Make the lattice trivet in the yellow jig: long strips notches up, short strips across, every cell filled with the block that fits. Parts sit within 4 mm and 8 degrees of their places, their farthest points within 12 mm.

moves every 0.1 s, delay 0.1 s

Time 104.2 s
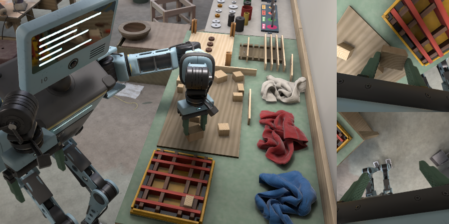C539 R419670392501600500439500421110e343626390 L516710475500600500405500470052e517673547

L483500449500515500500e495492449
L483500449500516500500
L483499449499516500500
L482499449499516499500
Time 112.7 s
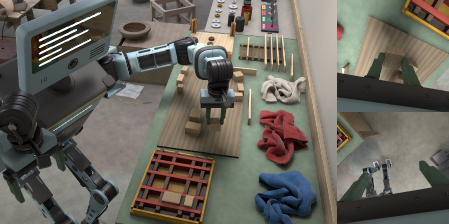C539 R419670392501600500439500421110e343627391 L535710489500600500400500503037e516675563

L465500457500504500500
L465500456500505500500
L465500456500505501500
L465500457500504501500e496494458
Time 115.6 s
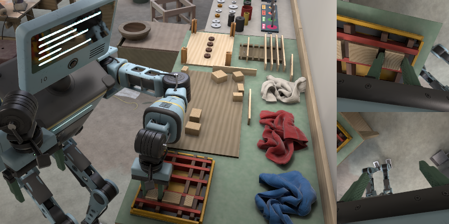C539 R419670392501600500439500421110e343627391 L483727425500600500403500525037e503678500

L501501500
L500500500
hold
L500500500
hold
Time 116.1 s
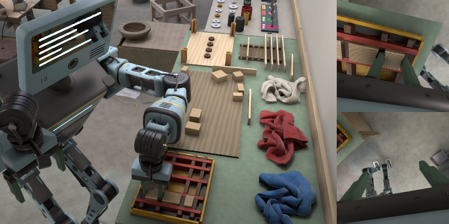C539 R419670392501600500439500421110e343627391 L483727425500600500403500525037e503677500

L500500500500500500510
L500500500500500500505
hold
hold
hold
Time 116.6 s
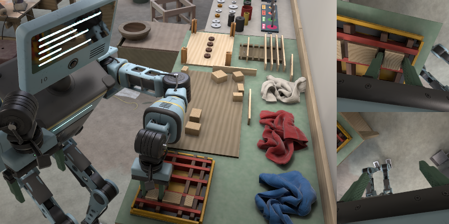C539 R419670392501600500439500421110e343627391 L483727425500600500403500525042e503677500

hold
L500496500
L500491500
L500484500
L502480503
L510478516
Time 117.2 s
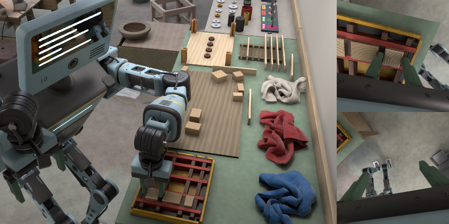C539 R419671392501600500439500421110e343627391 L483723425500600500403500525042e503676500

L520479532500499500494
L526486541e521494542
L529493545500499500500e520496545
L529498546500498500500e518500547
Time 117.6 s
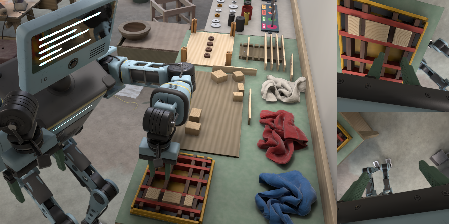C539 R419671392501600500439500421110e343627391 L491715437500600499403500524036e509672511

L528499546500498500500
L528500546501498500500
L529500546
L529500546501498500500
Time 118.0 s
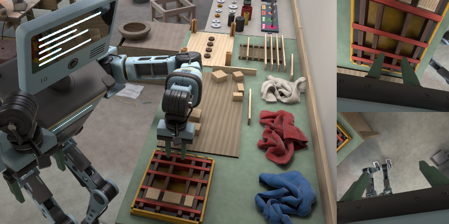C539 R419671392501600500439500421110e343627391 L505714459500600500402500521036e517674537

L530500547500498500500e503502548
L529500547
L529500546500499500500
L529500546501498500500
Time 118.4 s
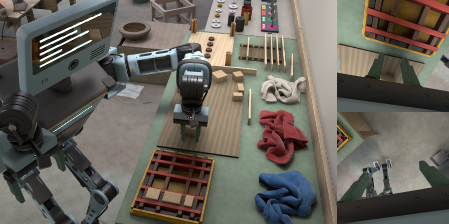C539 R419671392501600500439500421110e343627391 L516714477500600499402500520036e517676553

L529501546501498500500e492504541
L529500546500498500500e490503540
L529500546500498500500e489504537
L529501547501498500500e489505533
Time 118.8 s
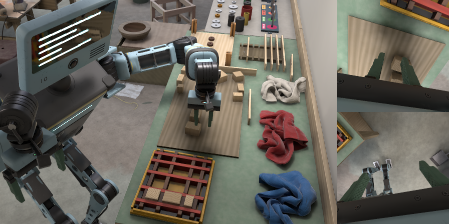C539 R419670392501600500439500421110e343626391 L528714497500600499401500517036e514678570

L529500545
L529500546500498500500
L529500546500498500500
L529500546500498499500
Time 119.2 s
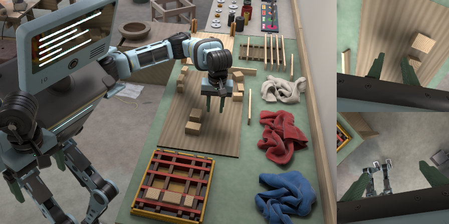C539 R419671392501600500439500421110e343627391 L541714517499600500401499514036e509680584

L529500546500498499500
L529500546
L529500546501498500500
L529500546501498500500e494498509
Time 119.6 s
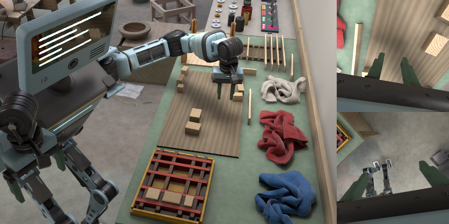C539 R419670392501600500439500421110e343627391 L554714536500600499401500512036e504682592

L529501546500498500500
L529503546
L528507545501498499500
L526512540
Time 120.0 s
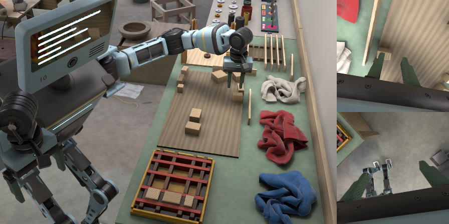C539 R419671392501600500439500421110e343626390 L566715557499600499400499509036e503682594

L522517534500499499500
L515518522
L508516510
L503511503
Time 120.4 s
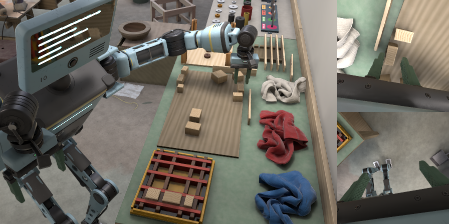C539 R419671392501600500439500421110e343626390 L575721571500600499400500508036e503683594

hold
hold
hold
L499507500
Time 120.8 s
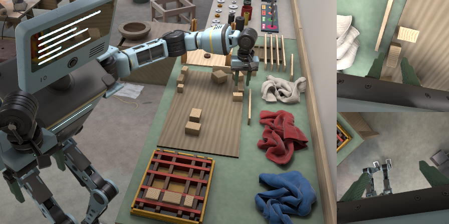C539 R419670392501600500439500421110e343626390 L576724572500600500400500508036e503684594

L499513501500499500500
L499513501
L500508500500500500464
L500505499
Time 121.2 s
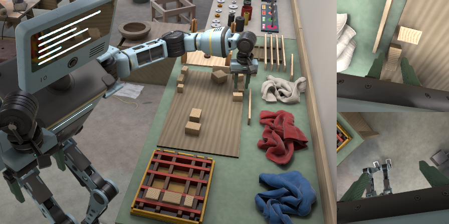C539 R419670392501600500439500421110e343626390 L576728572500600500400500507036e503685595

hold
hold
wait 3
L500496500
L500489500
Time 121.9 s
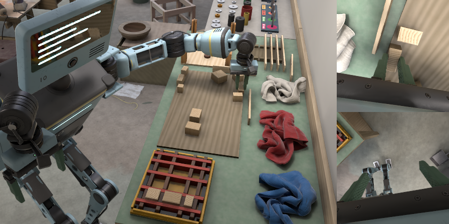C539 R419671392501600500439500421110e343626390 L575728572500600500400500507023e503685595

L500478500
L499470497
Re500501500 L493466485500501500500e503488495
L486468471
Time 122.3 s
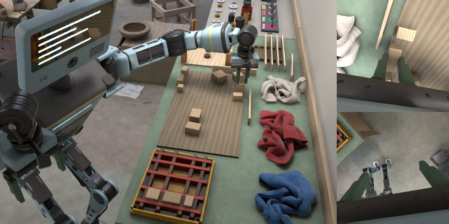C539 R419670392501600500439500421110e343626390 L575719571500600500400500507023e503683593

L481476458500501500500
L479488451500502501500
L479495450500502501500
L478499449500502501500
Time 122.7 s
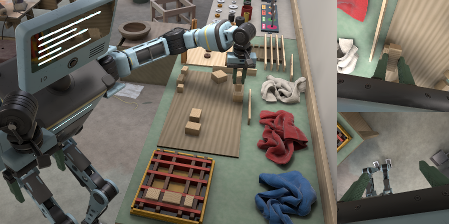C539 R419670392501600500439500421110e343626390 L566710550500600500400500510023e505680590

Re500501500 L477500448500502500500e507496488
L477500448500502500500
L478499449499502500500
L478500448499502501500
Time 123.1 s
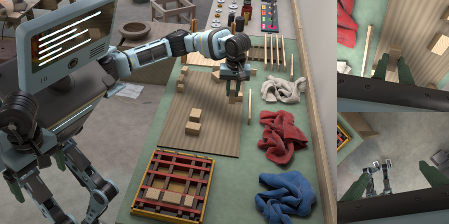C539 R419670392501600500439500421110e343626391 L557710531501600501401501513023e508679586

L478500448500502501500
Re500501500 L478500449500502500500e511494472
L477500449500502500500e510493471
L477499449500502500500e510495467
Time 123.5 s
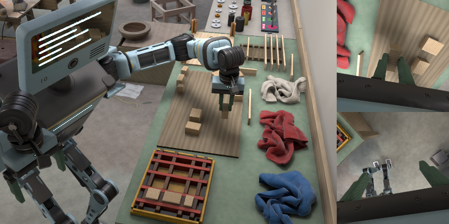C539 R419671392501600500439500421110e343626391 L548710508500600500401500515023e512678575

L478499448500502500500e509496463
L478500449499502500500e508495462
L478500448499502500500e506495460
L478500448500502500500e504494457
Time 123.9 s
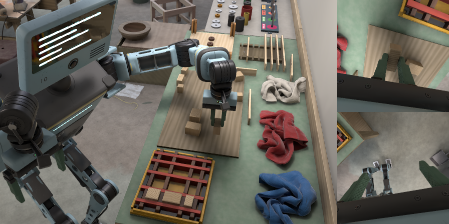C539 R419671392501600500439500421110e343627391 L538710486500600500402500518023e516676560

L478499448500502500500
L478499449500502500500
L477501449499502500500
L477501449499502500500
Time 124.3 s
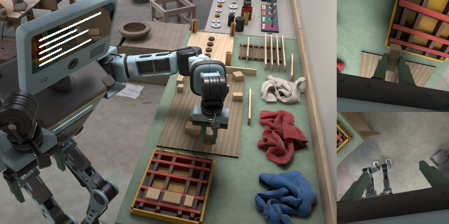C539 R419670392501600500439500421110e343627391 L528710464500600501402500521023e517674540

L478502448500502500500e489495452
L478504449500502500500e486496452
L480508453500502500500e484499457
Re500499500 L482513459
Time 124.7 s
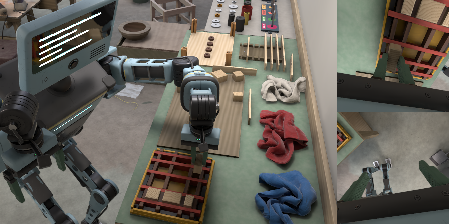C539 R419670392501600500439500421110e343626391 L517712439500600501403500524023e510673514

L489516475499501500500
L496520490
L500509497
hold
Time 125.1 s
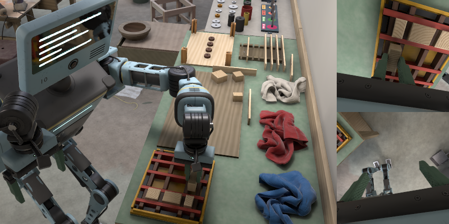C539 R419670392501600500439500421110e343627391 L514718433500600500403500525023e508675508

hold
hold
L501502501
L501503501
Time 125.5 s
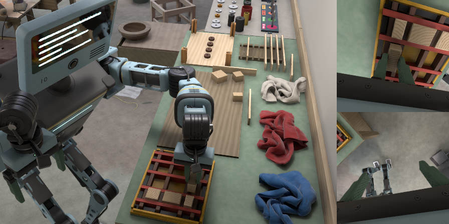C539 R419670392501600500439500421110e343627391 L514718432500600500403500525023e508676508

L500506501
L500508500
L500511500
L500514500
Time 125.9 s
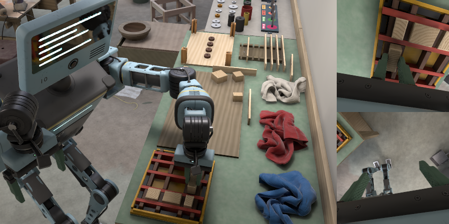C539 R419671392501600500439500421110e343627391 L514721433500600500403500525023e509677509

L500516500e501505501
L500517500e501504501
L500516500
L500513500
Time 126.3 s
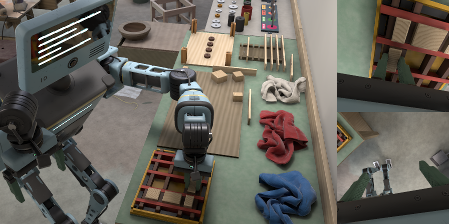C539 R419671392501600500439500421110e343626391 L514727433500600500403500525023e509679509

L500507500
L500502500
L500500500
hold
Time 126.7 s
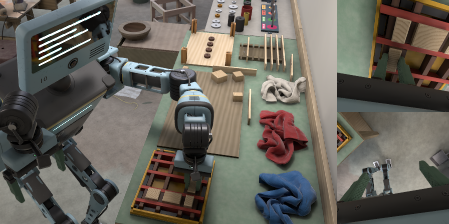C539 R419671392501600500439500421110e343626391 L514727433500600500403500525023e509680509

hold
L500500500500500500510
L500500500500500500507
hold
hold
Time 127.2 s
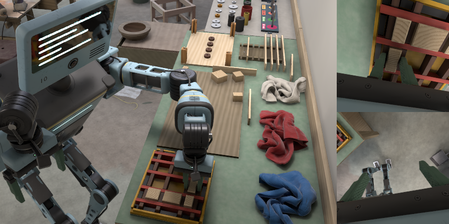C539 R419670392501600500439500421110e343626391 L514727433500600500403500525030e509680509

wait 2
L500496500
L500491500
L500485500
L501480503
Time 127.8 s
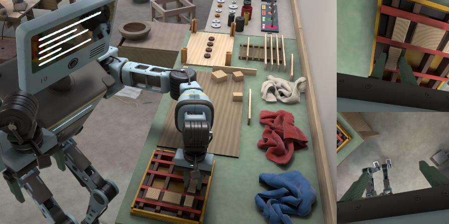C539 R419670392501600500439500421110e343626391 L514724433500600500403500525030e509679509

L504478518500498500500
L509479536500495500536
L512486547500494500500e516495546
L513494551500494500500e514496550
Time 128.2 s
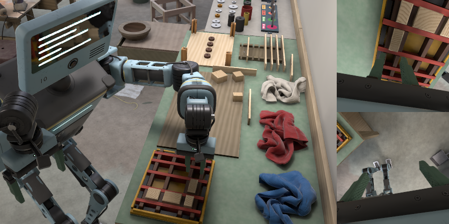C539 R419671392501600500439500421110e343626390 L517715443500600499402500521040e512675516

Re500499500 L513498553500493500500
L513498552500493500500
L513503553501493501500
L513499552501494500500e501501551
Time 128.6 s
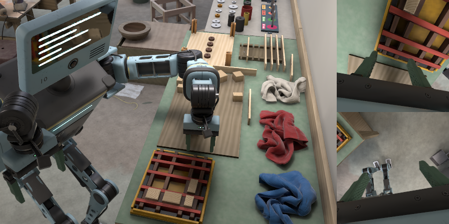C539 R419671392501600500439500421110e343627390 L523715465500600499401501511066e517676538

L512500553501494500500e498502549
L513500553500493500500e495503549
L513500552500493501500e492503548
L513500552500493501500
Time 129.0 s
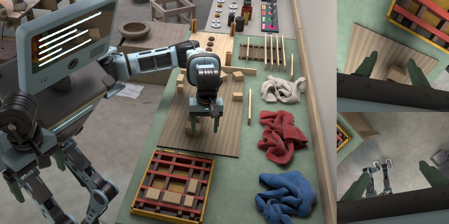C539 R419670392501600500439500421110e343627391 L528715488501600499400501501066e516677560

L513500552501493500500
L513501552501494500500
L513500553500494500500
L513500552500493500500
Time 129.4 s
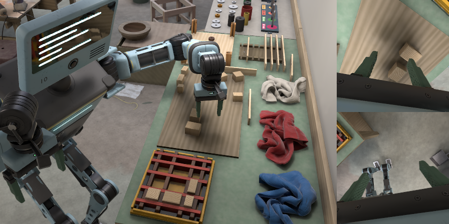C539 R419671392501600500439500421110e343627391 L534715511500600500400500491066e511680579

L513500552501493500500
L513501552501493500500
L513500552500493500500
L513500552500493500500
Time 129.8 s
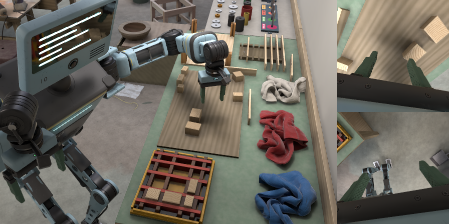C539 R419671392501600500439500421110e343627391 L540715533500600500402500481066e502682595

L512500552500494500500
L513500552500494500500
L513500552501493500500
L513501552501493500500
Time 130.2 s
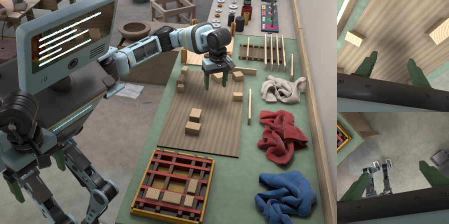C539 R419670392501600500439500421110e343627391 L545714556500600499404500471066e493684606

L513501552500493500500
L513501552500493500500
L512503552500493500500
L512506551501494500500e492504507
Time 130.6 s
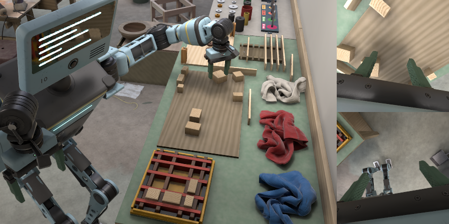C539 R419670392501600500439500421110e343627391 L551715579500600499408500461066e487685612

L512511546501494500500e494504506
L510516538500495500500e495503505
L507518525500497499500e495502505
L503518513
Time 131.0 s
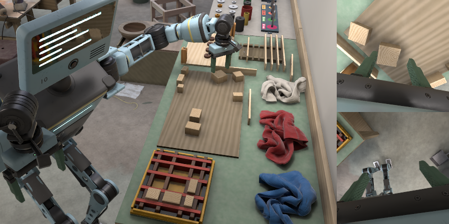C539 R419670392501600500439500421110e343627391 L555720597499600499411499454066e484686614

L502510504501499500500
L501503501
L500500499
hold
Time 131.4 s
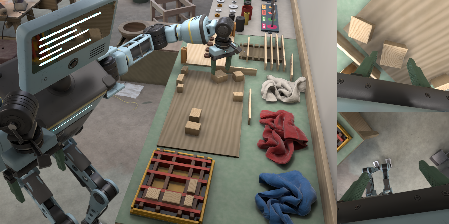C539 R419671392501600500439500421110e343627391 L556724599500600500412500453066e483687615

L500501500
L500507500
L499513501
L499512501
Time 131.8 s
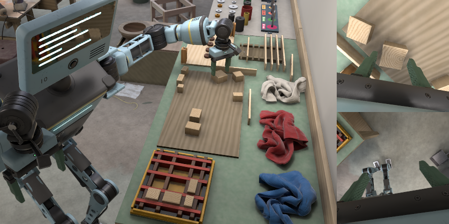C539 R419671392501600500439500421110e343627391 L556726599500600500412500453066e482687615

L500508500500500500460
L500504500500500500460
L500502500500500500460
L500501500500500500490
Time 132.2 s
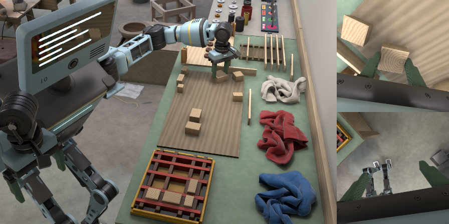C539 R419671392501600500439500421110e343627391 L556729599500600500412500453053e482687615

L500501500500500500490
L500501500500500500490
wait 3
L500496500
L500490500
L500479500
L498470498500501500500
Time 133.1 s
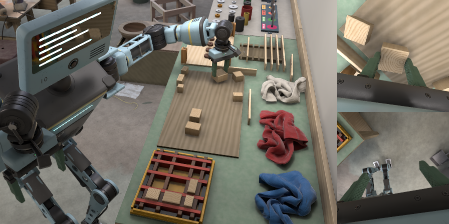C539 R419671392501600500439500421110e343627391 L556726599500600500412500453053e482687615

L494466485500502500500
L490467470500504500500
L487477457500506500500
L484487451500507501500
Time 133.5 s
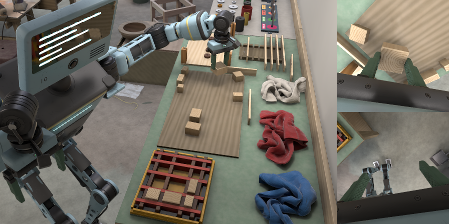C539 R419670392501600500439500421110e343627391 L552712588500600500409500458053e485685613

L483495448500507501500
L483498448500506500500
L483500448499506500500
L483500447499507500500
